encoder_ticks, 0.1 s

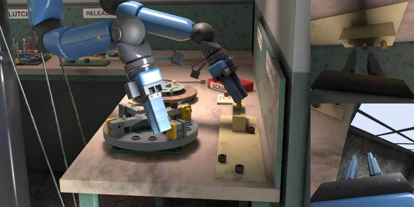R joints 50 -8 111 0 -78 114, 336 -521 158, 27 -32 -91, 22 -90 39, 30. L joints -30 29 49 5 -43 -9, 626 -111 102, 47 -34 -82, 58 81 0, 31. Torso joints 845. Base. Camera 228 -1557 511, 9 96 -28, 99 -10 -2
2617,1957,3313,2048,1159,3349,30,1711,2372,2611,2108,1556,1947,31,845,0,0,2048

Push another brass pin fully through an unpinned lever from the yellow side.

2617,1957,3313,2047,1159,3349,30,1715,2383,2571,2114,1585,1938,31,845,0,0,2048
